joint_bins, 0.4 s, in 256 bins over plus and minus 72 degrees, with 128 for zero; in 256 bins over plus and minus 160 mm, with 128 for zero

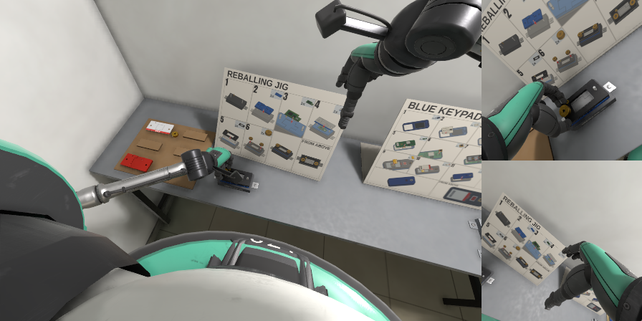R joints 76 48 -68 128 -127 95 -108, 419 -100 391, 0 0 -100, 100 0 0, 96, tips 15 -12 123, 21 106 124, 4 106 125, -13 107 122, -28 104 102. L joints 7 46 -48 111 5 -55 53, 381 160 53, 0 0 -100, -99 12 0, 33, tips 15 -23 124, 24 -71 125, 7 -71 125, -10 -40 66, -21 -39 60. Torso joints 440. Base. Camera 67 18 665, 51 13 -85, 25 -97 0

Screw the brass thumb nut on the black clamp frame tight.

128 128 128 128 128 128 128 255 128 128 128 128 128 128 128 128 128 128 128 128 128 128 128 122 87 140 115 88 72 181 89 128 128 128 128 128 128 128 128 128 128 128 128 128 128 128 128 128 128 128
